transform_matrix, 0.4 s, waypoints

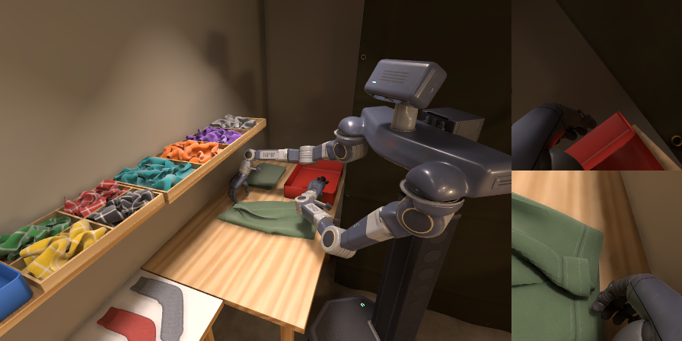R 520 -519 35, -8 -5 -100, 86 50 -9, 61, tips 15 9 124, 21 85 126, 4 84 126, -12 85 122, -27 87 109. L 101 -412 77, -46 -57 -68, 42 53 -73, 96, tips 15 12 123, 21 -106 124, 4 -106 125, -13 -107 122, -28 -103 103. Base. Camera 525 676 801, -7 -89 -46, -99 11 -6
right matrix: -0.498 0.863 -0.078 0.520 0.867 0.496 -0.047 -0.519 -0.002 -0.091 -0.996 0.035; gripper: 0.061; thumb: 0.015 0.009 0.124; index: 0.021 0.085 0.126; middle: 0.004 0.084 0.126; ring: -0.012 0.085 0.122; little: -0.027 0.087 0.109
left matrix: -0.779 0.424 -0.462 0.101 0.628 0.530 -0.570 -0.412 0.003 -0.734 -0.679 0.077; gripper: 0.096; thumb: 0.015 0.012 0.123; index: 0.021 -0.106 0.124; middle: 0.004 -0.106 0.125; ring: -0.013 -0.107 0.122; little: -0.028 -0.103 0.103
base: 0.000 0.000 0.000

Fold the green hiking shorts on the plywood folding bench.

right matrix: -0.412 0.911 0.014 0.514 0.911 0.412 0.005 -0.505 -0.001 0.015 -1.000 0.059; index: 0.021 0.084 0.126
left matrix: -0.881 0.370 -0.295 0.159 0.473 0.716 -0.513 -0.353 0.021 -0.591 -0.806 0.138; thumb: 0.015 0.011 0.123; little: -0.028 -0.105 0.102
